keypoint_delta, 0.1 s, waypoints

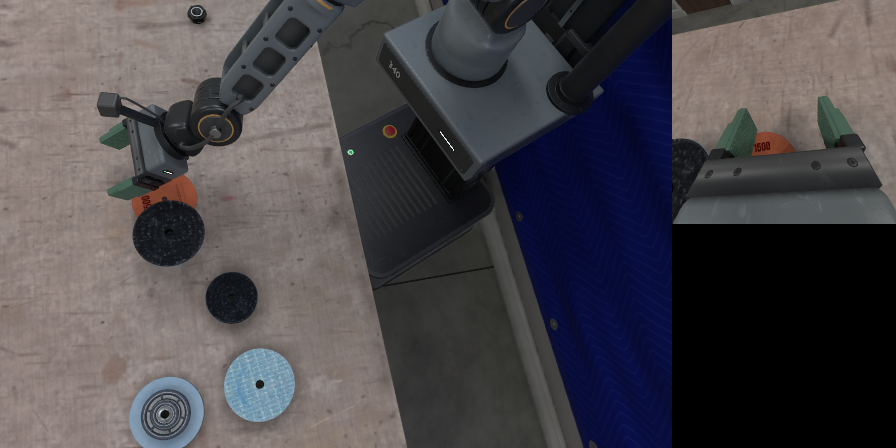R -227 743 336, -80 56 -22, -27 1 96, 76. Camera 799, 13 94 33, 99 -14 0

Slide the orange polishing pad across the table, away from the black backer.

R499507496500500500499500500
